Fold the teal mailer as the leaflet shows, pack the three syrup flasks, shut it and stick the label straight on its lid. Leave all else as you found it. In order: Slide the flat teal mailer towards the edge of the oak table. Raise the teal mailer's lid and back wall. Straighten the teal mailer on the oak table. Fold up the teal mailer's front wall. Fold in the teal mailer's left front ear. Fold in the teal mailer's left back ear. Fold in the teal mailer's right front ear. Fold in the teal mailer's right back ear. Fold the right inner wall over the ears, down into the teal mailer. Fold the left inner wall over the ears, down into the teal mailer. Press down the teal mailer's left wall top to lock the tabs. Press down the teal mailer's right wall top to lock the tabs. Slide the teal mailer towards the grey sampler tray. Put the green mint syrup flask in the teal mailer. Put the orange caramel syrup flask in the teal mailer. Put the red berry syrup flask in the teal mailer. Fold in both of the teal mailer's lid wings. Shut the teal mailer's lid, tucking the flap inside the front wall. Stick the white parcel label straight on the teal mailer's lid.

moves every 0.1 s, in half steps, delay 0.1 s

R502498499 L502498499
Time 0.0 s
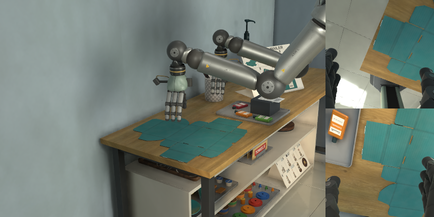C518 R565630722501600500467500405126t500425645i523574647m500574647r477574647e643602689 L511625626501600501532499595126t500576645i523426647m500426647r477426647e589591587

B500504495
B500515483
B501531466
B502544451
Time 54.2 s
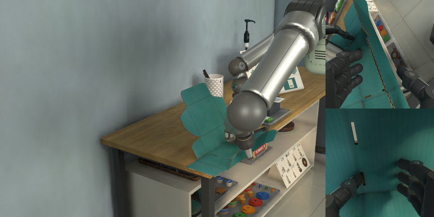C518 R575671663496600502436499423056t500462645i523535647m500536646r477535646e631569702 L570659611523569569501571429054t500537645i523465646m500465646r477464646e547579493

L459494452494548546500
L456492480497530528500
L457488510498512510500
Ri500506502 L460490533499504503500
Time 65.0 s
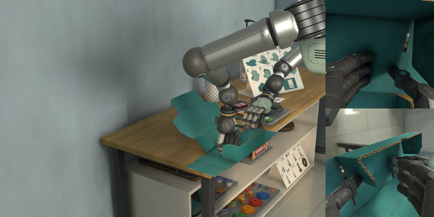C518 R587659651451566443457425449055t500463646i523536647m500536646r477536646e680567716 L558671634498600503435501424026t500523645i523481646m500478647r477479646e526567574

R500510454495482502500e466512497 Li500486504m500498501
R503508468496490502500
R505504482t500500499 Li500485504
R502502490
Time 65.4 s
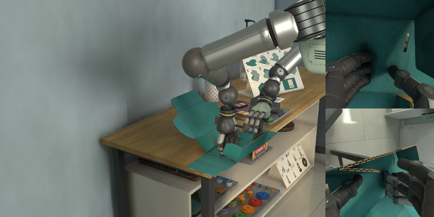C518 R587661644456564437463423448055t500463645i523536647m500536646r477536646e675569715 L558671634498600503435501424026t500523645i523480646m500478647r477479646e525567574

R503502492 Li500485504
R503502492 Li500484504
R501502493 Lm500499500
R499494512502504499500
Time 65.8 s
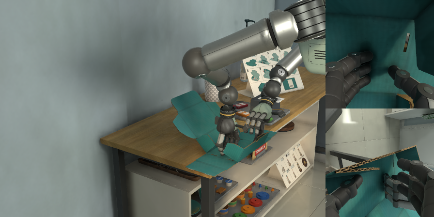C518 R588661643455564437463423448055t500463645i523536647m500536646r477536646e675570715 L558671634498600503435501424026t500522645i523480646m500478647r477479646e525567574

R494484540504512498500 Li500483504
R496472556505518498500
R503464557507520497500
R504464568512506508500 Li500483504m500501500
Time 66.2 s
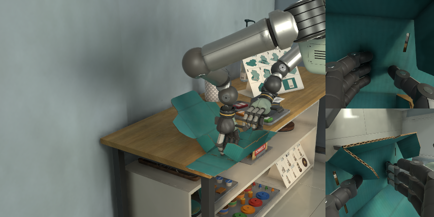C518 R588656654450567446456426450055t500463645i523536647m500536646r477536646e682565717 L558671634498600503435501424027t500522645i523480646m500478647r477479646e525567574

R499470586519486522500 Lt500501499
R493476604524466535500 Li500482504
R489480614527452543500e496464511 Lt500502500
R485496609529452540500 Lt500501500
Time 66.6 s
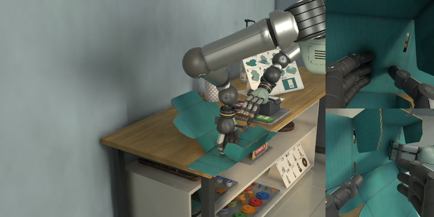C518 R586650679446563444493431428055t500463645i523536647m500536646r477536646e686557719 L558671634498600503435501424027t500523644i523480646m500478647r477479646e525567574

R479518601527458536500 Lm500501500
R472548571521468528500 Li500481505
R466568541515478520500 Lm500502500
R462564499509488511500 Li500480505
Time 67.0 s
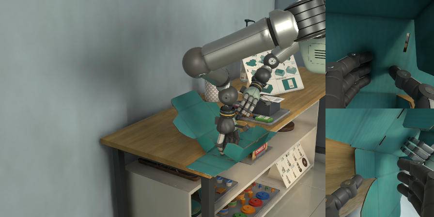C518 R581659692447561441520442421055t500463645i523536647m500536646r477536646e675560719 L558671634498600503435501424027t500523644i523480646m500478647r477479646e525567574

R459544468
R480510459502502499500 Lt500499500i500491503m500501500
R508480468498506496500 Lt500496499i500499501m500503499r500502499
R516476482498504496500 Lt500495499i500501500
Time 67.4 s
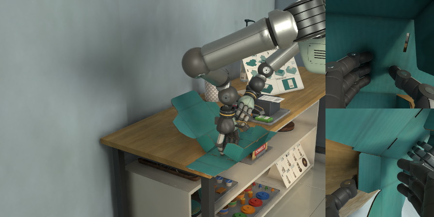C518 R577663686447561442521443421055t500463645i523536647m500536646r477536646e672564717 L558671634498600503435501424027t500523644i523480646m500478646r477479646e525567574

R507488490499502498500 Li500501500
Lr500502500
Rt500499501 Lr500501500
hold
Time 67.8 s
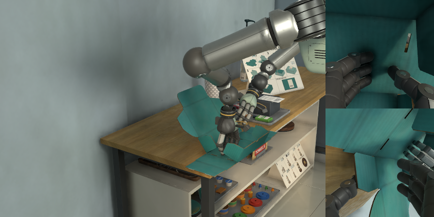C518 R578661685447562442520443421056t500463645i523536647m500536646r477536646e673563718 L558671634497600503435500424024t500522644i523481645m500479646r477481646e526567575

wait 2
R501500497t500501500
hold
Lt500498499
hold
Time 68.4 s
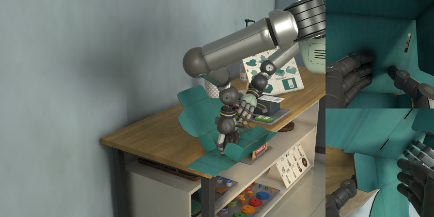C518 R578662685447561442520443421057t500462645i523536647m500536646r477536646e673563718 L558671634497600503435500424023t500521643i523482644m500480645r477481646e526567575

Rt500502499 Lt500498500
R501494493497502497500 Lt500498500
R507480475491512489500
R510470458486522484500
R503472448486528484500e527496501
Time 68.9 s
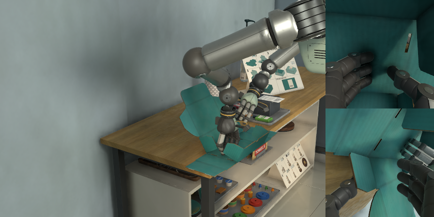C518 R579658681446562443509437423056t500462645i523536647m500536646r477536646e677562718 L558671634497600503435500424023t500521643i523482644m500480645r477481646e526567575

R490480443487532486500
R482490440493530490500
R475500443498528495500
R467510449501526497500t500502500
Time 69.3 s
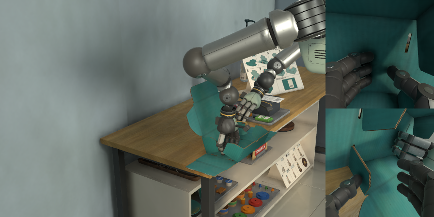C518 R576656669438563453487433427056t500462644i523536647m500536646r477536646e680565717 L558671634497600503436500424023t500521644i523482644m500480645r477481646e526567575

R462518458502524499500
R456524469502520499500
R460524478502516499500 Lt500499500
R474518490
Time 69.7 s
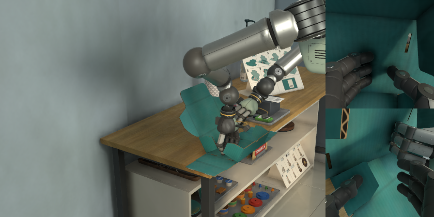C518 R567660662433564464475434429055t500464644i523536647m500536646r477536646e675573714 L558671634497600503436500424023t500520644i523482644m500480645r477481646e526567575

R486510498500504500500t500500501
R491506500e487502499
R493506499
R493506499t500499500
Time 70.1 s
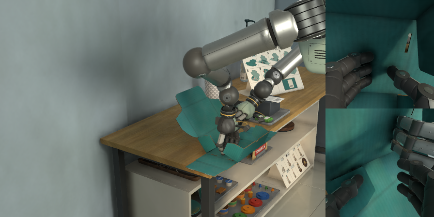C518 R565662662432564465473434430054t500464645i523536647m500536646r477536646e672574713 L558671634497600503436500424023t500520644i523482644m500480645r477481646e526567575

R495504498
R497502497t500498500
hold
Rt500498500
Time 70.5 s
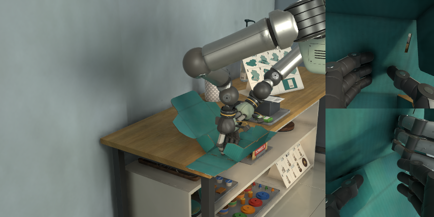C518 R564663662432564465473434430054t500464645i523536647m500536646r477536646e671574713 L558671634497600503436500424023t500520644i523482644m500480645r477481646e526567575

R504496500500498500500
R526482504500494500500t500497500
R544472511499488503500
R551474521499480503500
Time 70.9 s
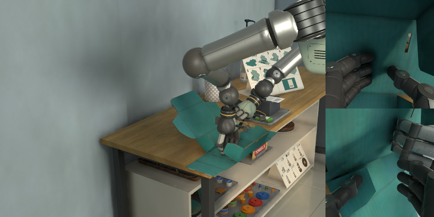C518 R570659663433564462477433429056t500462645i523536647m500536646r477536646e676571714 L558671634497600503435500424023t500520643i523482644m500480645r477481646e526567575

R548478534499474503500
R535486546498472501500t500501500
R531486554498474501500t500501500
R538470556500474504500
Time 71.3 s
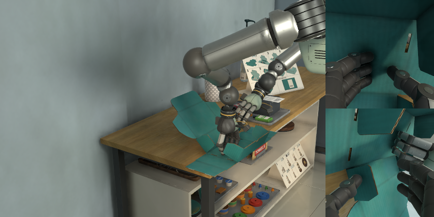C518 R579656673441562449493433427056t500462645i523536647m500536646r477536646e681563717 L558671634497600503435500424023t500520644i523482644m500480645r477481646e526567575

R554462548497482503500e535456511
R574480520482508493500e559474500
R590502491465532485500e584492487
R598516474455544478500
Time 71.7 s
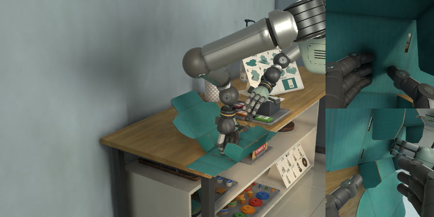C518 R597652677440556443483421441056t500462645i523536647m500536646r477536646e694557717 L558671634497600503435500424023t500521644i523482644m500480645r477481646e526567575

R601520471452548475500
R598522470452550475500
R598524470452550475500
R600524469451550473500
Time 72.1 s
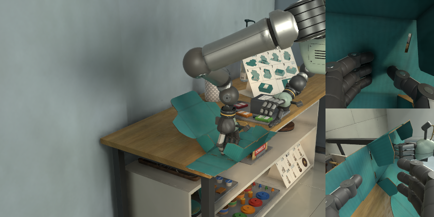C518 R616656672430549448455413479056t500462645i523536647m500536646r477536646e712557711 L558671634497600503436500424023t500521644i523482644m500480645r477481646e526568575

R585518474458544479500
R547510483477526488500
R512502493
hold
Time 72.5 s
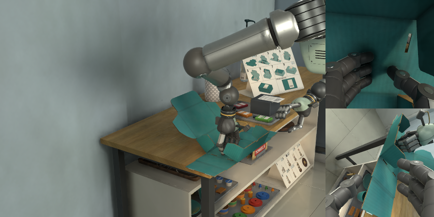C518 R628659668425547454445417506056t500462645i523536647m500536646r477536646e718556708 L558671634497600503436500424023t500521644i523482644m500480645r477481646e526568575

hold
hold
R510548502507500512500
R520596506514500522500e460586489
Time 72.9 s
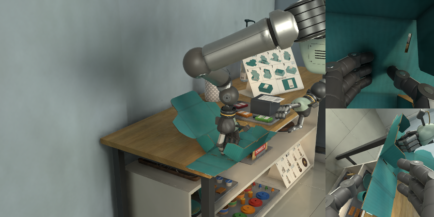C518 R628662669423545455448415504056t500462645i523536647m500536646r477536646e717559708 L558671634497600503436500424023t500520643i523482644m500480645r477481646e526568575

R526614504518498527500
R522610506519498529500
R517600508518500525500
R506582513515500520500
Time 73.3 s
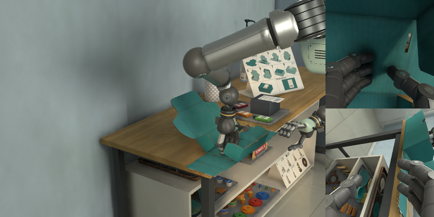C518 R633686671416534459466406492056t500462645i523536647m500536646r477536646e708583699 L558671634497600503436500424023t500520643i523482644m500480645r477481646e526567575

R489552520510500513500
R474522529505502507500
R460506539
R460492537
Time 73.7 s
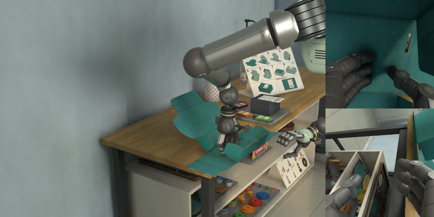C518 R628693678413530460472405488056t500462645i523536647m500536646r477536646e703593692 L558671634497600503436500424023t500520643i523482644m500480645r477481646e526567575

R477466523
R500444504
R508434499503496497500e519432548
R503432497503492497500e513426549
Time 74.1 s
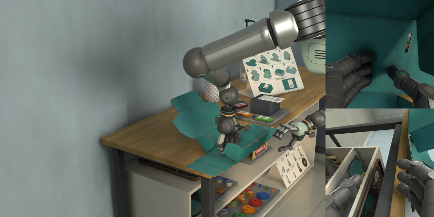C518 R626683681414532460471405487056t500462645i523536647m500536646r477536646e706582701 L558671634497600503436500424023t500520643i523482644m500480645r477481646e526567575

R494432496504488494500
R489432494503482492500
R484438494504476494500
R482446495504470494500
